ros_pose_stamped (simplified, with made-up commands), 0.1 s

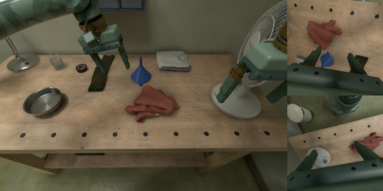R 333 -242 1131, 0 0 -100, 0 100 0, 110. L 499 98 1090, -3 -24 -97, 5 97 -25, 77. Base. Head 0 50. Camera 148 0 1358, 64 0 -77, 0 -100 0
right_pose: {position: {x: 0.3333, y: -0.2418, z: 1.1312}, orientation: {x: 0.000, y: -1.000, z: 0.000, w: 0.000}}
right_gripper: {position: 0.1100}
left_pose: {position: {x: 0.4986, y: 0.0981, z: 1.0901}, orientation: {x: -0.024, y: -0.992, z: 0.124, w: 0.010}}
left_gripper: {position: 0.0773}
base: {forward: 0.0000, left: 0.0000, turn_left: 0.000}
head: {pan: 0.001, tilt: 0.874}

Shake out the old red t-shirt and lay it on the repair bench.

right_pose: {position: {x: 0.3334, y: -0.2417, z: 1.1311}, orientation: {x: 0.000, y: -1.000, z: 0.000, w: 0.000}}
left_pose: {position: {x: 0.4974, y: 0.0955, z: 1.0621}, orientation: {x: -0.033, y: -0.981, z: 0.188, w: 0.018}}
left_gripper: {position: 0.0673}
base: {forward: -0.0001, left: 0.0001, turn_left: 0.000}
